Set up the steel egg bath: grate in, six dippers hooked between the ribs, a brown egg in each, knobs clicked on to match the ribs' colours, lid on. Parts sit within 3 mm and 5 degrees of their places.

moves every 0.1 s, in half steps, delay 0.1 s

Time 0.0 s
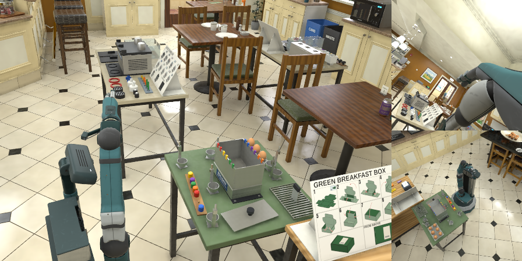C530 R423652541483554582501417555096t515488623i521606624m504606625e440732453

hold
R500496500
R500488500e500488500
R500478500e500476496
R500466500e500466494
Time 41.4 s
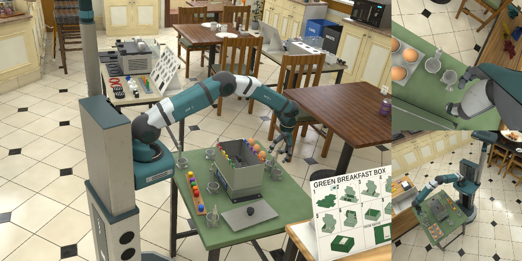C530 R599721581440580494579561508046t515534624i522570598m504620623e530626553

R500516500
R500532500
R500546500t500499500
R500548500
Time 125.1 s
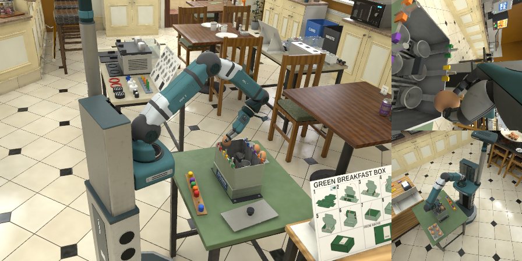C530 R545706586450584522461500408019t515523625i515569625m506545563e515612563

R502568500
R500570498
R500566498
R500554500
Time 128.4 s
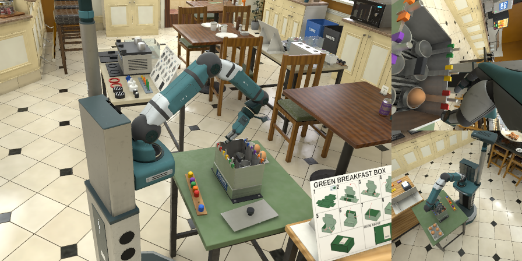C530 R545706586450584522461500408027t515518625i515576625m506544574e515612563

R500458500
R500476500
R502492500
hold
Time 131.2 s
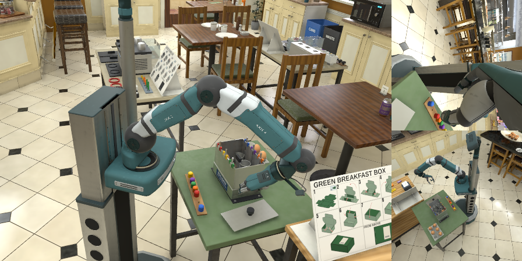C530 R553697484485584553404500473027t515518625i515576625m506544574e514608493

B498500455
R500500502 B499500464
R502500502 B499500474
R502500502 B499500483
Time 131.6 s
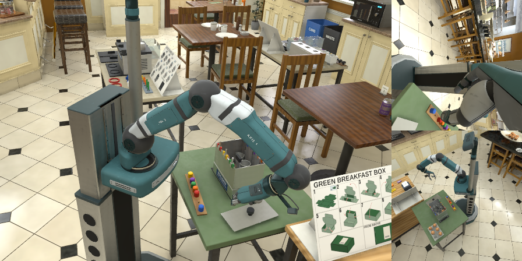C530 R545697467494584554401500488027t515518625i515576625m506544574e509608483

hold
R500500502 B499500496
B496500495
B491500489
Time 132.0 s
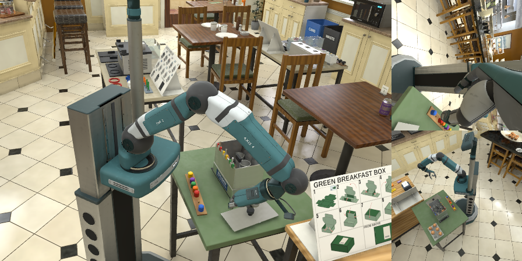C530 R544697464495584554400500491027t515518625i515576625m506544574e507608481

B487500484
B483501479
B480501474
B476501470
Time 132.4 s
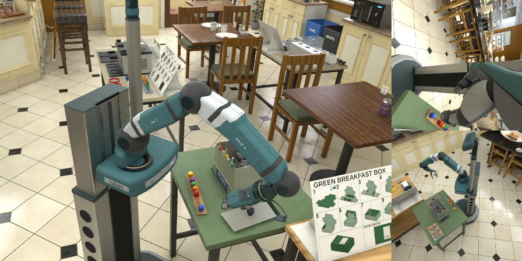C530 R537697462498584554400500496027t515518625i515576625m506544574e501608481

R498498500 B472501466
B468501461
B466502457
B462502452
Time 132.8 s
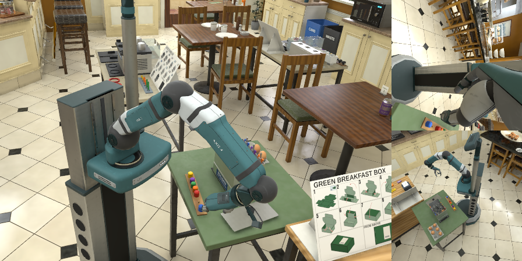C530 R520697458503584554400500506027t515518625i515576625m506544574e487608481

B459502448
B456502445
R498500500 B453503440
B450503436
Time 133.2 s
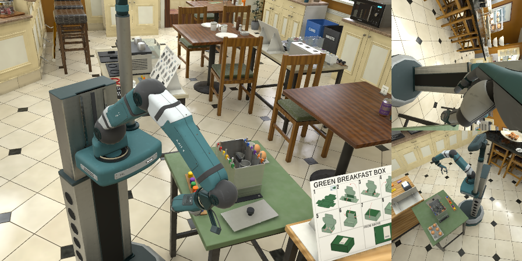C530 R496697455512584553402500521027t515518625i515576625m506544574e466608483

B447504433
B444504430
B442504428
B441504425
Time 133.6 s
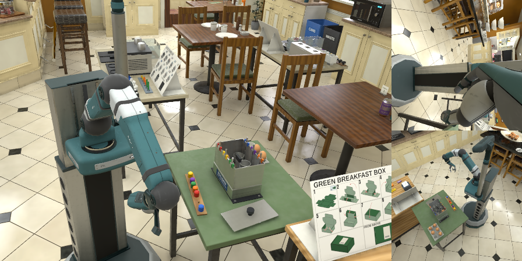C530 R463697458522584550408500540027t515518625i515576625m506544574e439608490

B439505421
B437505419
B434505417
R500498502 B434506416
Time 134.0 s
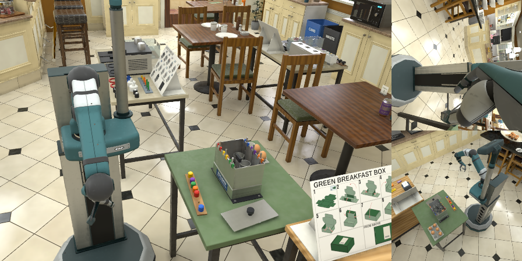C530 R431698466531584545418500557027t515518625i515576625m506544574e411608506

B432506414
B432506414
B431506414
B430506411
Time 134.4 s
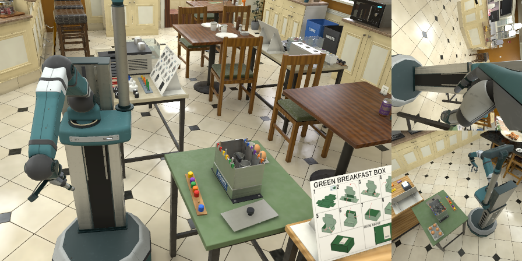C530 R390697489543584534437500578027t515518625i515576625m506544574e385608529

B430506412
B430507410
B430507411
B430507413
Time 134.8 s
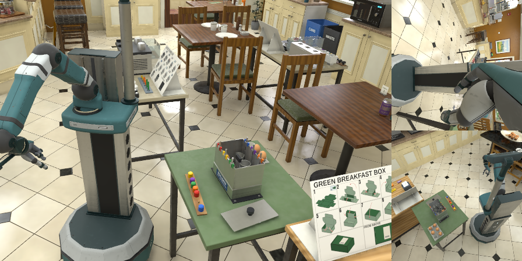C530 R363697516550584523457500590027t515518625i515576625m506544574e365608560

B431506415
B432506416
B433506417
B434506418
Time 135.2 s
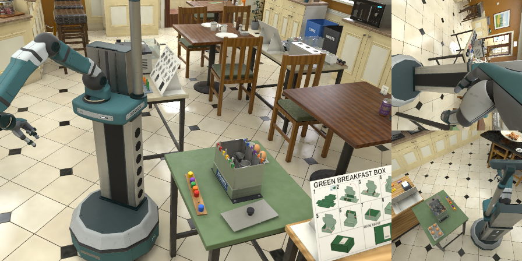C530 R340697553554584509482500598027t515518625i515576625m506544574e353608596

B435505421
B436505424
B438505425
B440505427
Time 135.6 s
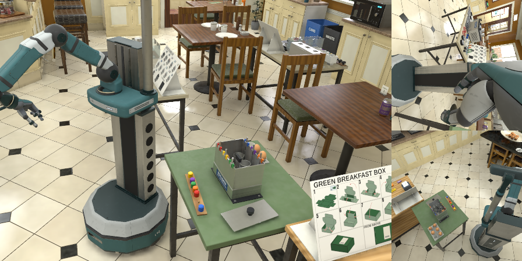C530 R328697598554584494510500599027t515518625i515576625m506544574e352608630

B443504431
B445504434
B448503437
B450503440
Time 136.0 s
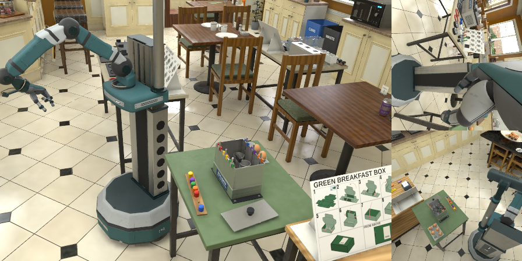C530 R326697630552584484529500596027t515518625i515576625m506544574e357608660

B453503444
B456502448
R500500498 B459502452
B462502455
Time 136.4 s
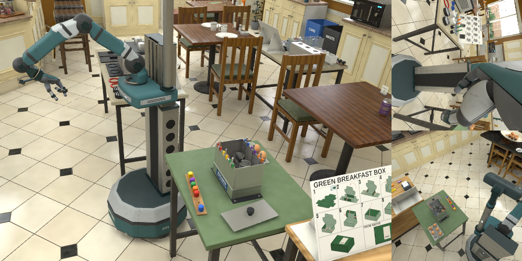C530 R332697664548584473548500588027t515518625i515576625m506544574e367608684

R500500498 B465501459
B469501465
B473501468
B476501471
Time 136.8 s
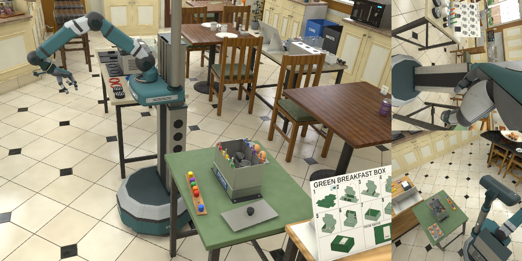C530 R339697682544584468558500581027t515518625i515576625m506544574e377608700

B479500477
B483500481
B487500485
R500500496 B491500488
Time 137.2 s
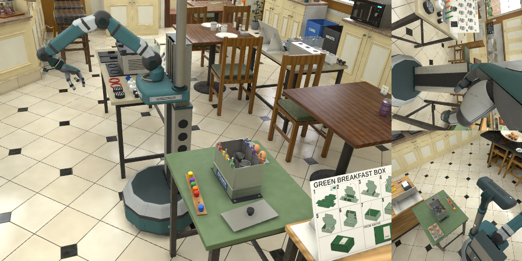C530 R346697696541584464565500576027t515518625i515576625m506544574e384608709

R500500498 B494500492
R500500498 B496500497
B492500507
B482500521
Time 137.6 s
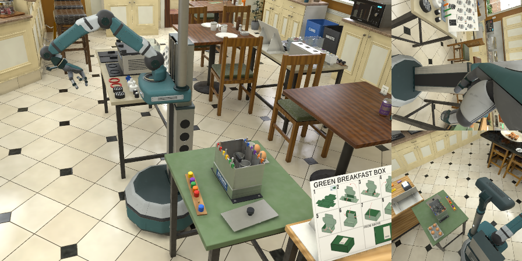C530 R348697699540584463567500574027t515518625i515576625m506544574e386608711

B469499539
B458498555
R506498498 B449497567
R502500498 B443496574
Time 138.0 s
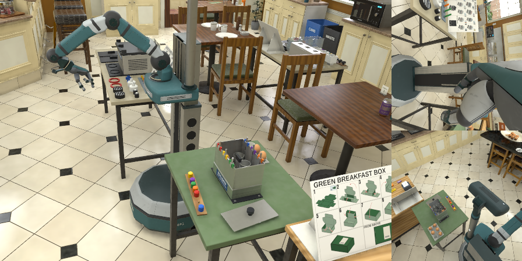C530 R358697694543584466562500579027t515518625i515576625m506544574e399608708

R502500498500500500500 B439495580
B437494580
B438495577
B442495570
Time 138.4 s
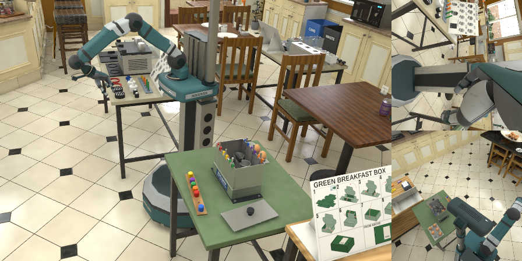C530 R395697679550584478541500591027t515518625i515576625m506544574e428608703

B450496561
R496500500 B459497550
B469498536
R494500502 B480498522
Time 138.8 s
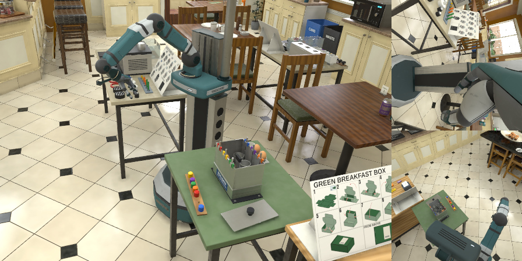C530 R426697676553584487523500597027t515518625i515576625m506544574e453608704

R496502502
hold
hold
hold
